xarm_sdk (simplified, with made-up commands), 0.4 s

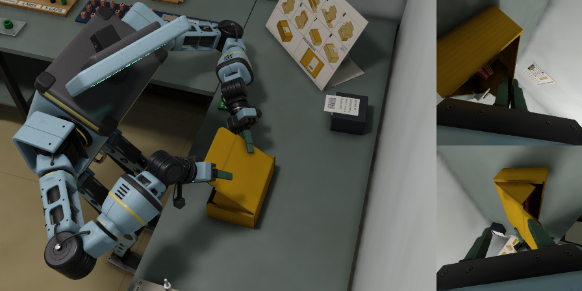R 503 -119 1013, 39 55 -74, -86 -7 -51, 72. L 525 65 921, 55 -76 -35, 55 1 84, 7. Base. Camera 889 -834 2229, -28 54 -80, 91 41 -4
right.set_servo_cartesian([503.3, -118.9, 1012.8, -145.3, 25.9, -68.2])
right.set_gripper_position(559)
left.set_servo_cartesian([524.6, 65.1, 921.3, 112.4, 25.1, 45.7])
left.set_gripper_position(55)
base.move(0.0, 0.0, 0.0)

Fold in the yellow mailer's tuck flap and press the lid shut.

right.set_servo_cartesian([494.9, -25.4, 1020.7, -168.7, 16.0, -86.6])
left.set_servo_cartesian([525.0, 66.0, 920.4, 112.5, 25.2, 45.9])
left.set_gripper_position(40)
